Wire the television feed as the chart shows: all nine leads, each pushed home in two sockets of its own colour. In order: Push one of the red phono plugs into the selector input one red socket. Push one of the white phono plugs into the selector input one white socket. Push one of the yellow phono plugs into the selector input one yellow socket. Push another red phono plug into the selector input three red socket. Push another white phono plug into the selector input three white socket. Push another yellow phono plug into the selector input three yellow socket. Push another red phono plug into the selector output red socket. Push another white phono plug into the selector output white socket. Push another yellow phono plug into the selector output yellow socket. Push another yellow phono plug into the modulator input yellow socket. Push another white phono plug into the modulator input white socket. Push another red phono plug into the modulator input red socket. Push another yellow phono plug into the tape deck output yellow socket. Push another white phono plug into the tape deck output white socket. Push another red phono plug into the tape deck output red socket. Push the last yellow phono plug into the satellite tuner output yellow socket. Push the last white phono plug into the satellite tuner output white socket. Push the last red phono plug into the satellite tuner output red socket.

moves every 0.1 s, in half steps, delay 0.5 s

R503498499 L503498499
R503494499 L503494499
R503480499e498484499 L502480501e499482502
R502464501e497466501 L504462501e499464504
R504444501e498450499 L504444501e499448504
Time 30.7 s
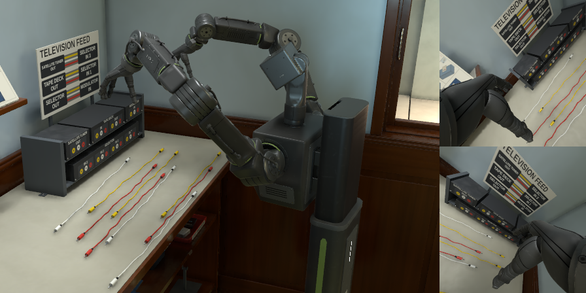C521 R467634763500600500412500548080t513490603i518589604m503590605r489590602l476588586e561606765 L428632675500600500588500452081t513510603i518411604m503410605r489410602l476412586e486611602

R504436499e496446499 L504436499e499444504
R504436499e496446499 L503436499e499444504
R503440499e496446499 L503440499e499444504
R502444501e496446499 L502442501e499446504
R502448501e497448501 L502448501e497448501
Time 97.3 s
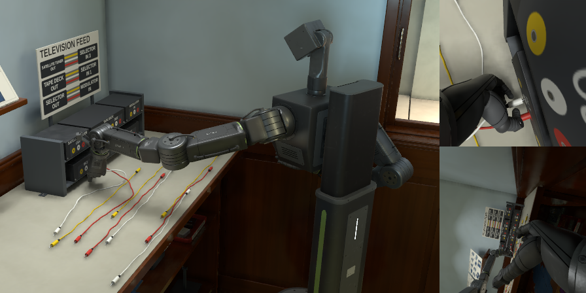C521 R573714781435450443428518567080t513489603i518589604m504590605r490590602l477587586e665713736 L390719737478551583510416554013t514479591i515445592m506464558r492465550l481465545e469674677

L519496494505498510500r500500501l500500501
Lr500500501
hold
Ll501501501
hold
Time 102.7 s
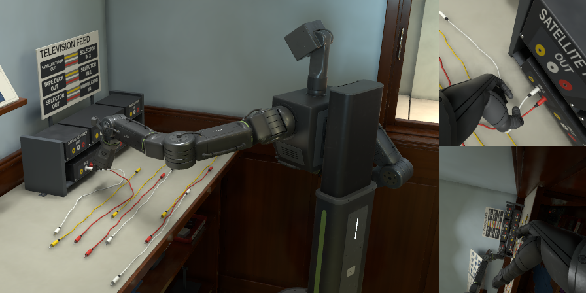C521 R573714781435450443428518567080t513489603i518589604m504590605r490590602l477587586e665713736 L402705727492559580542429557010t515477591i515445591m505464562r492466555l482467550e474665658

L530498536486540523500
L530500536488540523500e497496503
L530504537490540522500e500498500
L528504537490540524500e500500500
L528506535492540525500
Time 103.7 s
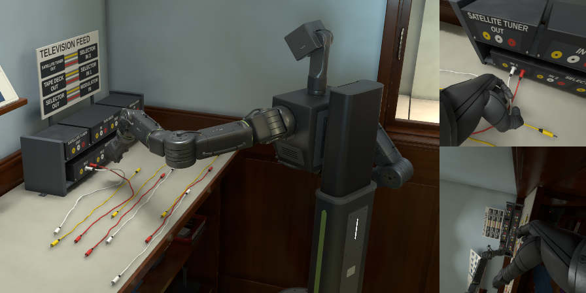C521 R573714781435450443428518567080t513489603i518589604m504590605r490590602l477587586e665713736 L415705739513577563586460532010t515477591i515445591m505464562r492466555l482467550e474665657

L524524529502540526500
L521528526502540526500
L518534521504540527500
L515538518504538525500
L511540512504528518500
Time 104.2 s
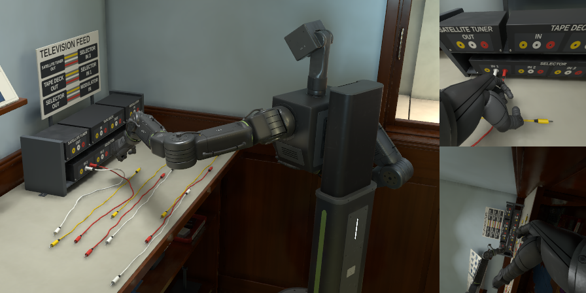C521 R573714781435450443428518567080t513489603i518589604m504590605r490590602l477587586e665713736 L420707746515582555597477507010t515477591i515445591m505464562r492466555l482467550e475666657

L508538507503516509500
L505526504
hold
hold
hold
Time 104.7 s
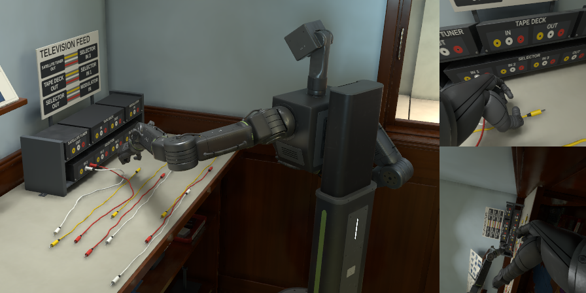C521 R573714781435450443428518567080t513489603i518589604m504590605r490590602l477587586e665713736 L424714751515584552598496479010t515477591i515445591m505464562r492466555l482467550e475667656

hold
L507508517
L512516534
L516528547
L517534550
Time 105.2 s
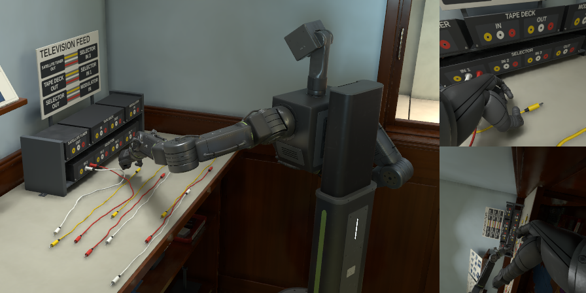C521 R573714781435450443428518567080t513489603i518589604m504590605r490590602l477587586e665713736 L425719752515584552596500472010t515477591i515445591m505464562r492466555l482467550e475669657

L512540538
L509542522
L505536510
L505528504e499510508
L502516501e499502504
Le499498502
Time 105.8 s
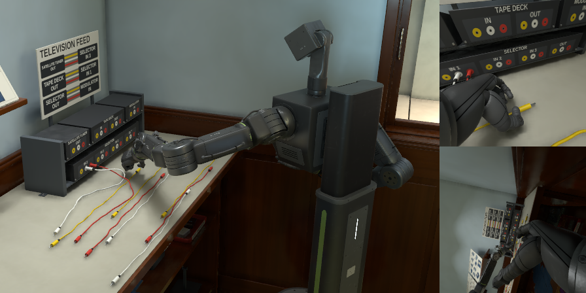C521 R573714781435450443428518567080t513489603i518589604m504590605r490590602l477587586e665713736 L427723758516584552596500472010t515477591i515445591m505464562r492466555l482467550e474673661

hold
hold
L502502501t499500500
Lt499498500i500502500
Lt499496500i500504500
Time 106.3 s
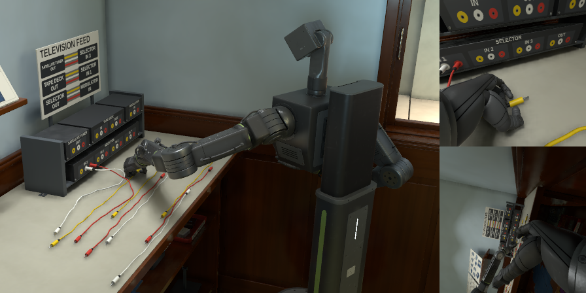C521 R573714781435450443428518567080t513489603i518589604m504590605r490590602l477587586e665713736 L428730761515584552596500472010t515477590i515445591m505464562r492466555l482467550e474677664

hold
Lt499496500i500504500
Li500504500
Li501504500
Lt500498500i501504500
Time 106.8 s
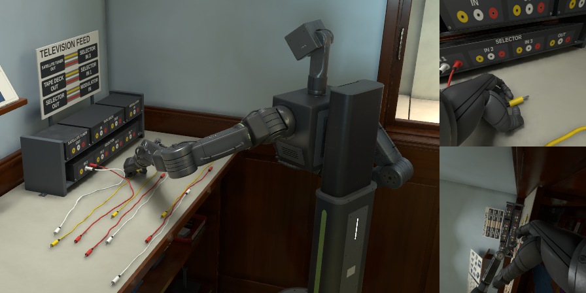C521 R573714781435450443428518567080t513489603i518589604m504590605r490590602l477587586e665713736 L428730761515584552596500472009t515476590i515445591m505464562r492466555l482467550e473677665

Lt499500500i500505500
Lt500499499i500502499
Lt500496499i501504498m500500498r500500498l501500498
Lt500495498i501504498m500500497
Lr500500497
